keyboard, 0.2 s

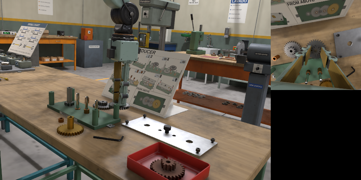R -46 285 981, 0 100 0, 48 0 -88, 40. Base. Camera 356, 2 24 97, 100 -7 0

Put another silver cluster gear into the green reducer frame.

> r8 x9
